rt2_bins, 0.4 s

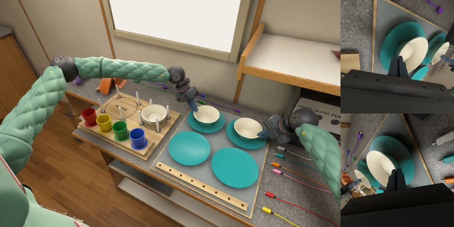R 827 -395 71, 18 50 -85, -29 -80 -53, 3. L 846 -62 72, 0 -53 -85, 0 -85 53, 2. Base. Camera 137 -334 765, 62 37 -69, 49 -87 -3

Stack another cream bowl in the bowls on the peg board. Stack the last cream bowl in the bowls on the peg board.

0 128 129 142 128 128 128 255 128 129 142 128 128 128 255 128 128 128
